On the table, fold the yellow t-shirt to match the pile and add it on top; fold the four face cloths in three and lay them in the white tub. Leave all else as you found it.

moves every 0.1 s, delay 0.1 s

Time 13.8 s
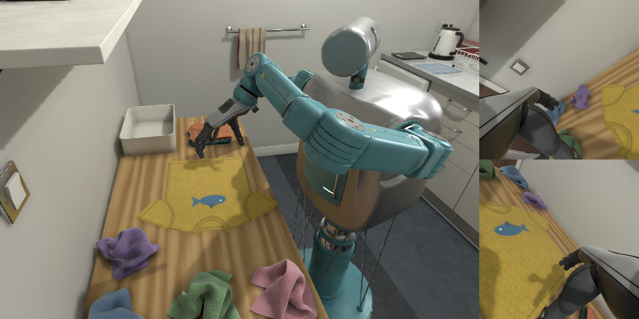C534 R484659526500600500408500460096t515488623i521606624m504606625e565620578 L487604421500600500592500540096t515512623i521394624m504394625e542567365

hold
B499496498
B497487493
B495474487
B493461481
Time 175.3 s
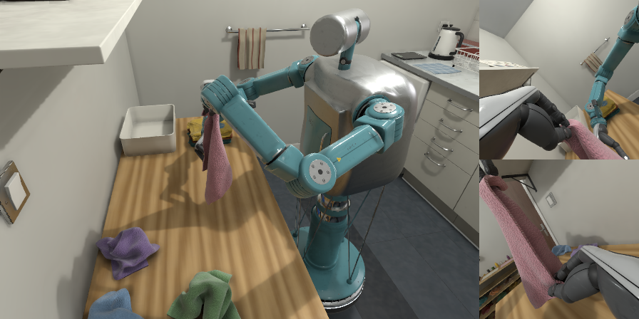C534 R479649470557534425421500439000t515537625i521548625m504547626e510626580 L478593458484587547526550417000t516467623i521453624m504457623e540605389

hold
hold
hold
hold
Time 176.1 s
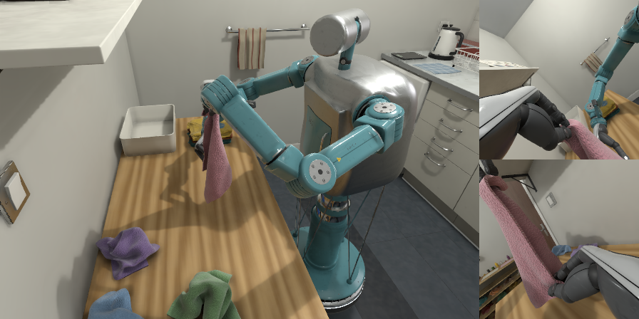C534 R479649470557534425421500439000t515537625i521548625m504547626e510626580 L478593458484587547526550417000t516467623i521453624m504457623e540605389

hold
hold
hold
hold
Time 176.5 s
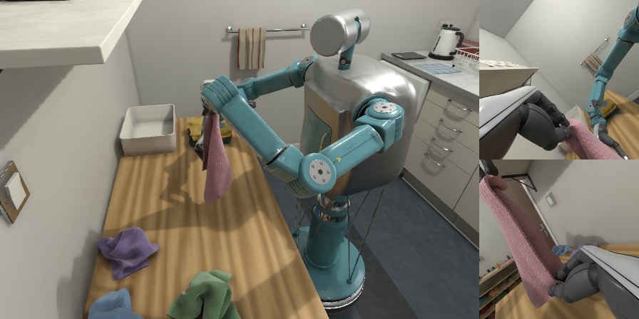C534 R479649470557534425421500439000t515537625i521548625m504547626e510626580 L478593458484587547526550417000t516467623i521453624m504457623e540605389

hold
hold
hold
R500498504502501501500 L501500499500497499500
R499495509505502503500 L502500497500494499500
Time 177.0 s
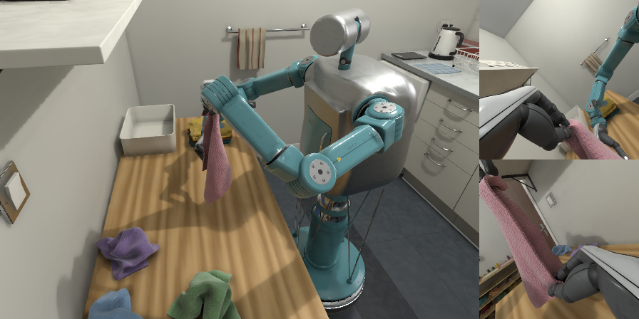C534 R479649470557534425421500439000t515537625i521548625m504547626e510626580 L478593458484587547526550417000t516467623i521453624m504457623e540605389

R498492514507503506500 L503500496499491498500e510497488
R498490516508504507500 L504500495499489498500
R498489517509504507500 L504500495499487498500
R498489516510503508500 L504501495499487498500
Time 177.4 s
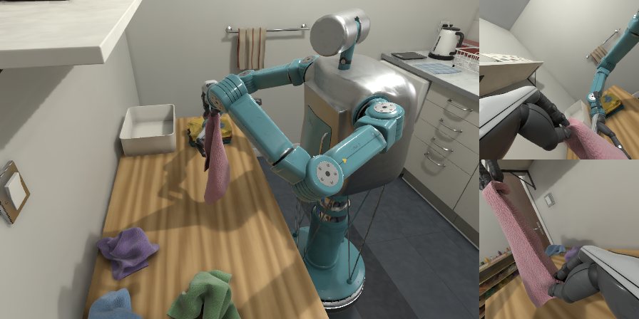C534 R478647476551545427418499442000t515537625i521548625m504547626e510617586 L478593456481588544538548421000t516467623i521453624m504457623e544604385

R498488515510503508500 L503502495498487498500
R499488514509504507500e499457509 L503502495498488497500
R499487514509504507500e500454506 L504501495499488497500
R499487513509504508500 L504502495499487498500
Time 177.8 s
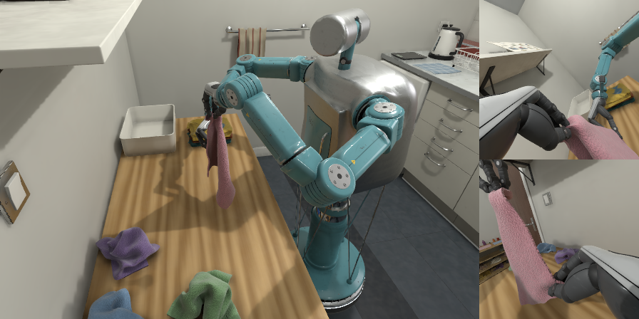C534 R477643482541560431415498447000t515537625i521548625m504547626e509600592 L480594453476589538554545429000t516467623i521453624m504457623e548603380

R499487513509504508500e504460502 L504503495498487498500
R499486512510503507500e506471504 L503504495498487498500
R499486512510504507500e507480506 L503504496498488498500
R498485510509504508500e506485504 L503504495499488498500
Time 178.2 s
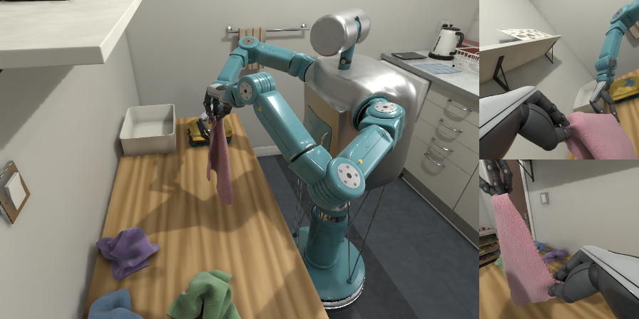C534 R476637488530573438413495451000t515537625i521548625m504547626e511583594 L481596451472591531568541439000t516467623i521453624m504457623e552601377

R499485509509504508500 L504505495499487497500
R500485508510504507500 L504505495498487497500
R499485508510504507500 L503505496498487498500
R499484507509504508500 L503506496498487498500
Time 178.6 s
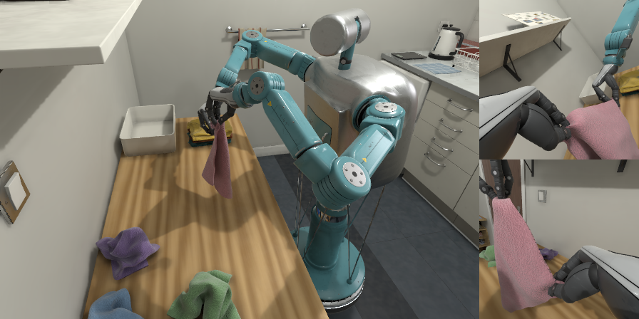C534 R475631493518584448411491456000t515537625i521548625m504547626e513578596 L483598449470593524580538453000t516467623i521454624m504457623e553599375

R499485507509504508500 L503506495498488497500
R500485506509504508500 L503506495498488497500
R501484503509504507500 L503507496499487498500
R501484501509504507500 L503508496499487498500
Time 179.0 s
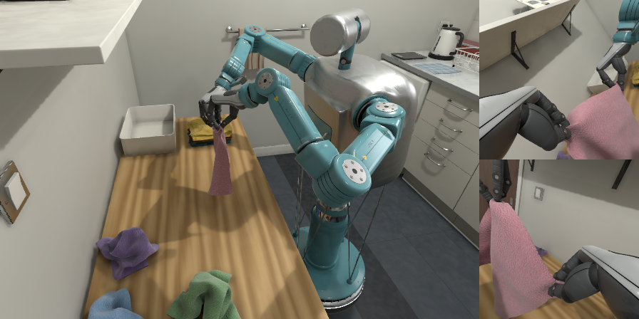C534 R474625496504591459409486460000t515537625i521548625m504547626e515573596 L484600446470594516589533468000t516467623i521454624m504457623e553598376

R501485500510503508500e501480489 L503508495498487498500
R501485500510504508500e501479487 L503508495498487497500
R501485499510504507500e501479485 L503508496498488497500
R501484498509504507500 L503509496498488498500
